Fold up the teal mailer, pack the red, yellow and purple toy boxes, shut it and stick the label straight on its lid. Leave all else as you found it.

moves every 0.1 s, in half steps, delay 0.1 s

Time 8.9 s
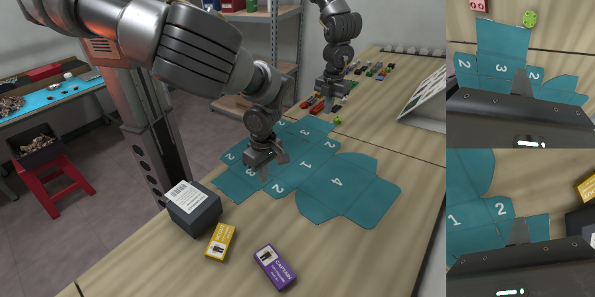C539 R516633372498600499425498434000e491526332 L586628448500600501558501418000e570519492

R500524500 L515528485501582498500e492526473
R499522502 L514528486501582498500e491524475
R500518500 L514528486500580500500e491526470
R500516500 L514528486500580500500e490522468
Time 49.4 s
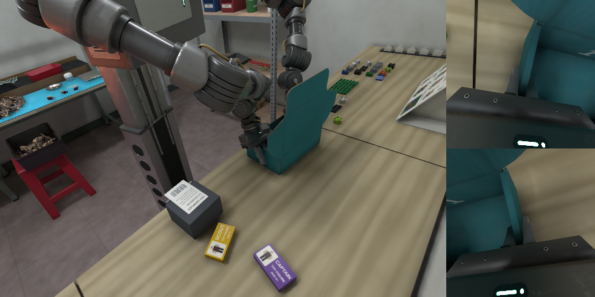C539 R522646406526592470425500434010e495555373 L565646444526592471425500434009e563541512

R510492439500480500500 L482494464498482499500
R513496417500474500500 L473496452500474500500
R517500397502468501500e485458385 L465498438501468498500
R521500387502464501500e479448379 L461500432500464500500
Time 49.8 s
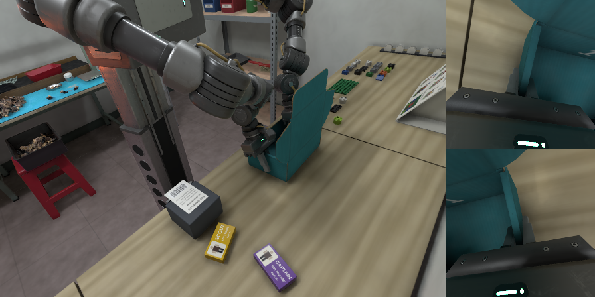C539 R524645393531591473436499423009e495551361 L562645437531591474435500424009e562544506

R523500393503466499500e475448390 L461500432500466500500
R521500409503470499500 L465500440500470500500
R515502433500476500500e471476434 L472502454501476498500
R512506455500484500500e469500455 L478504469501484498500
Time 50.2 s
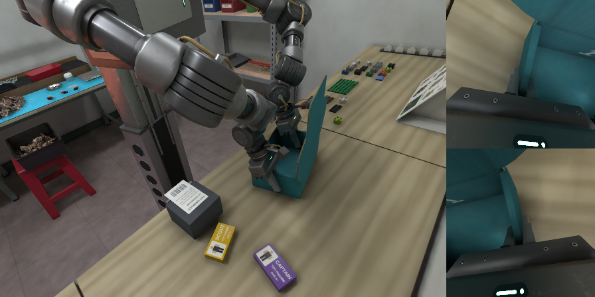C539 R529645373537591482455500411009e490541340 L555645424536592482455500411009e558551490

R507508479 L491506485
R503508493500498500500 L496510494
hold
hold
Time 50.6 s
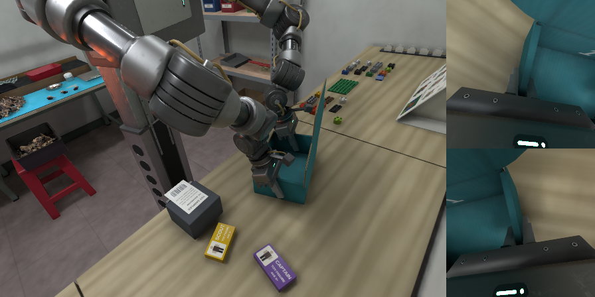C539 R530646369537592484460500408009e486541334 L553646421536592485460501408009e555554484

hold
R502504501499500497531 L499506497497500497531
hold
R503498499 L501500498
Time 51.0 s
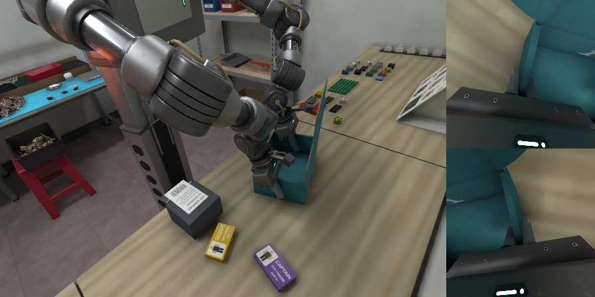C539 R530646369536592484460500408014e486541334 L553646421536592485460500408009e555554484

R501492498 L498492499
R496474500 L495472502
R487452505 L489448506e512478496
R481424509 L481420509e518464488
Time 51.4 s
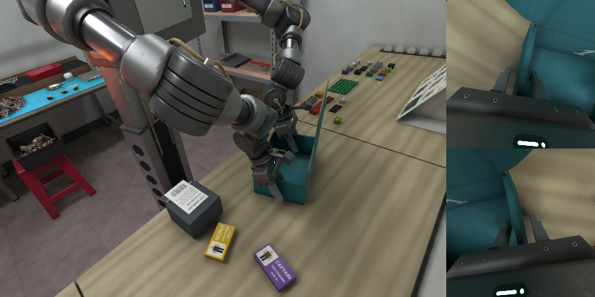C539 R530643369537591484460500408040e486540333 L552643421537592484460500409040e555554484

R473412508 L477406514499498502500e526442474
R460418486500496504500 L478420521496486514500e533428483
R445440460500490506532 L483446530491470527496e536430513
R438474435501484509500 L486474533487454540500e529458555
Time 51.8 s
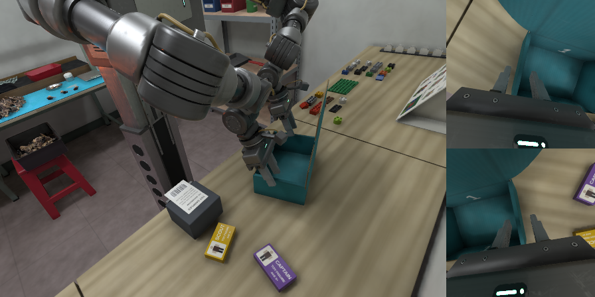C539 R523627368537592485462500408040e486530328 L548627424533593483465495406040e560543481

R433498422500482511500 L487488531484446550500e520484586
R429510416501482513500 L490496530481442555496
R429512416501480513500 L491498533479442554500
R430512414502480512500 L492498534479442554500
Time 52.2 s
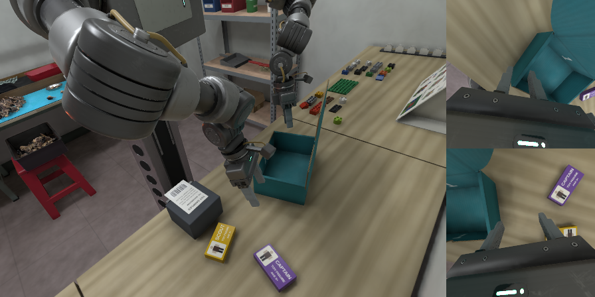C539 R510626353531594489473498404072e473524313 L546624430508597479505479402032e565538496

R430512414502480512500e387498438 L491498531480442552500
R428512413500480511500e390498447 L492498529480442552500
R428514413500480511500 L492496529478442552500
R431512415500480511500 L495496528478444552497
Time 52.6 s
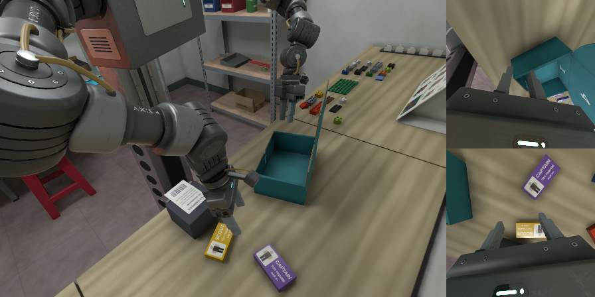C539 R496628336525597493487496401072e452523300 L544624436484592464551477417032e562541517

R433510416502482512500e407494474 L498496530478444552500
R430510414501482513500e412492478 L499496528481446551500
R430512414501480513500 L498494525483452545500
R428512413500480511500 L499496517486464533500
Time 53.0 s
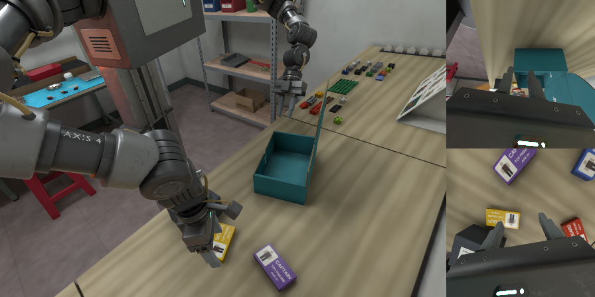C539 R482631318517598497501497400072e433521294 L543623442472578444584491446029e554544536

R430512414500480511500 L500496511492476520500
R431512415500480511500e443496496
R432512413500482511500e449500498 L499500502498496504500
R430512412501482513500
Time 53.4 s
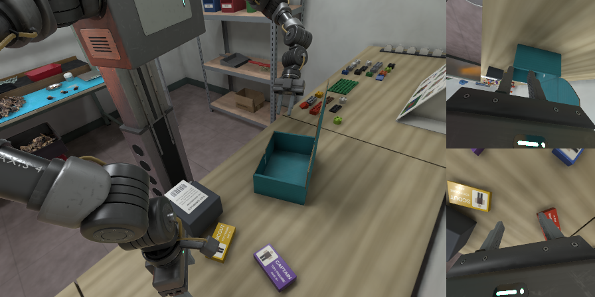C539 R468633301510599499515497401072e421519292 L543622444472571436591500459029e550545544

R431510415501482513500
R438508424500482511500
R446508436499484508500e478504502 L500500500
R463506454500490506500e488508502
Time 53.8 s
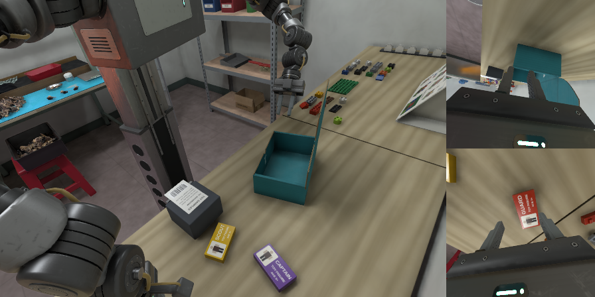C539 R455635285503600500527500404072e414518292 L543622444471571435592500460029e550546544

R478504474500494504500
R492502488
hold
hold
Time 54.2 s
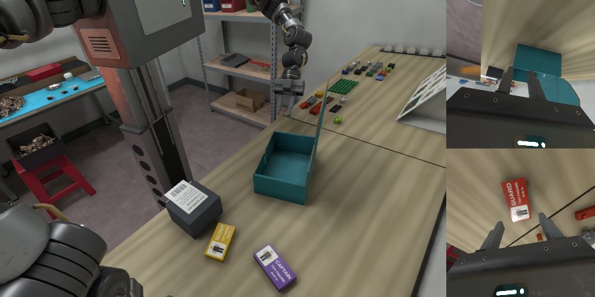C539 R451636280500600500531500405072e413519292 L543622444471571435591500460029e550545544

R500498500
hold
hold
R499520502500502500500
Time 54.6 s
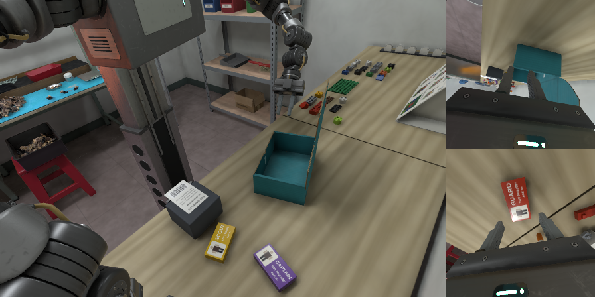C539 R451636280500600500531500405072e413519292 L543622444471571435591500460029e550546544

R499540502500504500500
R501554503
R500554500
R500548500
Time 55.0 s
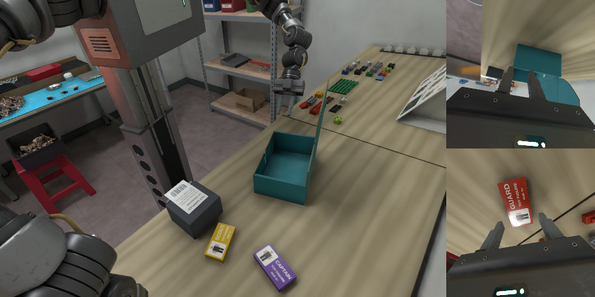C539 R451644280500600500529501404072e415523293 L543622444471571435591500460029e550546544

R500536500498500499475
R500520500
R500508500
hold
